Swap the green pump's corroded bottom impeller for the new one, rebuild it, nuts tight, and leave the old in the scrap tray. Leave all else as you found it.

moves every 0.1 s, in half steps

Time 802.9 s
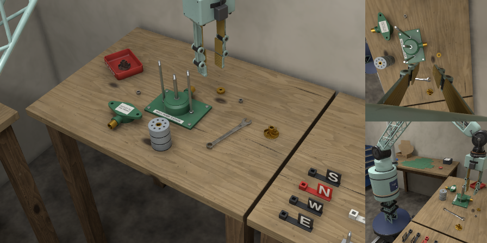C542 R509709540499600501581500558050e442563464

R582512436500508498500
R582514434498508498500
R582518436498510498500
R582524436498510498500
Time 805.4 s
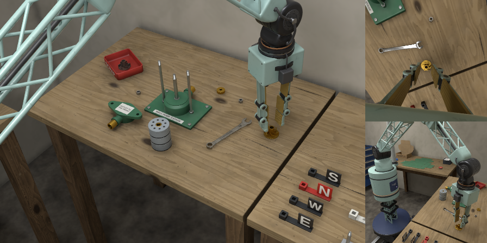C542 R548738508500600500591500540032e472582452

R500530500
R500520500500500498500
R500508500
hold
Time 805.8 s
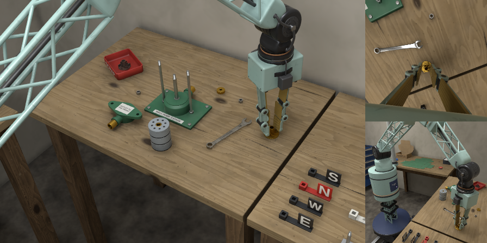C542 R548741508500600500591500540029e473584453

hold
hold
R500500500500500500471
hold
hold
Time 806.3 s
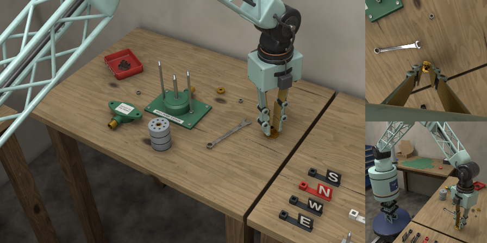C542 R548741508500600500591500540018e473584453

hold
hold
hold
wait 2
R500486500500498500500
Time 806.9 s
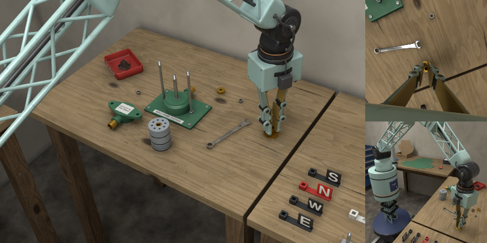C542 R548741508500600500591500540014e473584453

R498470502
R490442503500494500500
R481424509500488500500
R466410517500484500500
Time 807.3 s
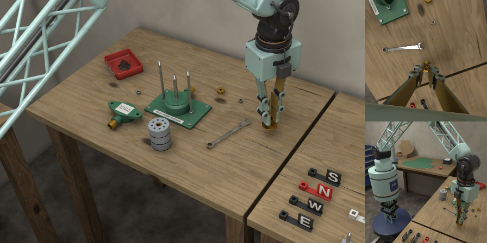C542 R546730509501600501589499545014e468577451

R453408523498484502500
R439414529498484502500
R430422534498484502500
R420432537498484502500
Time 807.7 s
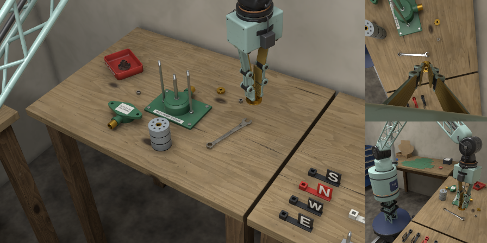C542 R535714514501600501584498555014e456564450

R417438540498484502500
R415446540499484504500
R411450543499484504500
R407460545499482504500
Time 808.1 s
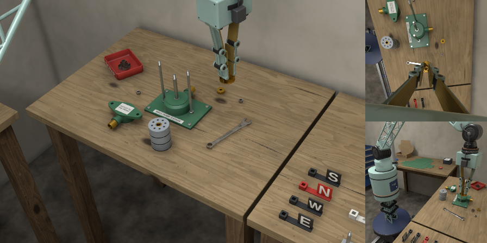C542 R518701523501600500577499564014e442554452

R405464545500482502500
R405474545500484502500
R401484546501484504500
R403500546501484504500
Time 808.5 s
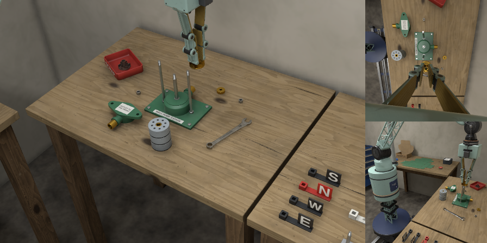C542 R497694533502600500568499573014e429548455

R411518543501484504500
R436538531500486502500
R462552519500490502500
R483550508
